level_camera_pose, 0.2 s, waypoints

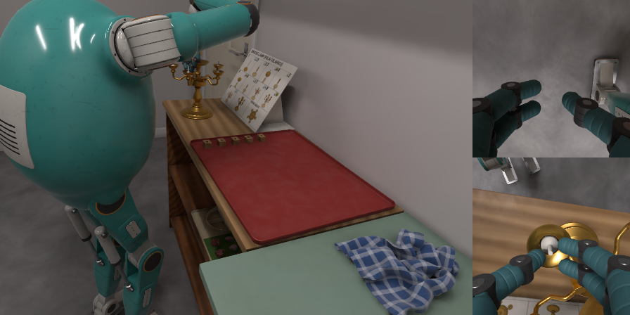R -159 266 1209, -13 99 -2, -55 -6 83, 12, tips 0 -14 145, 12 14 146, -12 15 146. L -572 886 1129, 0 100 1, 81 0 -58, 20, tips 0 19 146, 12 -18 147, -12 -18 147. Base. Camera 1314, 4 48 88, 100 -8 0
R460566552487599498445494583012t500500500i500500500m500500500 L357721532500600501581500442020t500500500i500500500m500500500 B500500500

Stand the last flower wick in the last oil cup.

R460566552487599499446494584017t500498500i500501500m500505500 L357721532500600500581500442020
